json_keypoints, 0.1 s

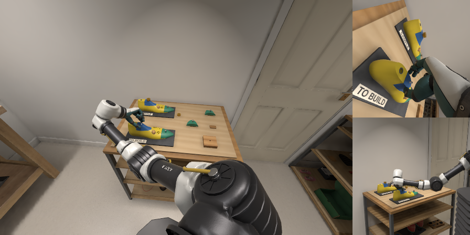R 543 -431 906, -48 -27 -83, 48 -88 0, 38, tips 16 22 124, 23 75 125, 6 75 125, -10 40 65, -21 39 59. Base. Head -56 38. Camera 67 -75 1435, 41 -65 -64, -82 -57 4
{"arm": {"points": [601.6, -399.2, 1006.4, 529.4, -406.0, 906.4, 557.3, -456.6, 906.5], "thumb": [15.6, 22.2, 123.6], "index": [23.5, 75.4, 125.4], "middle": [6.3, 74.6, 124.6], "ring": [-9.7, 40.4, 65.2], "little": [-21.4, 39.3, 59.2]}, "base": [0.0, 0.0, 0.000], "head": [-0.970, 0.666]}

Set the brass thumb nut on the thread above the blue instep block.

{"arm": {"points": [585.9, -435.2, 1029.2, 519.2, -438.9, 925.1, 549.4, -490.5, 924.8], "thumb": [14.6, 18.2, 124.6], "index": [24.5, 75.4, 125.4], "middle": [6.3, 75.6, 125.6], "ring": [-9.7, 40.4, 66.0], "little": [-20.6, 39.3, 59.2]}}
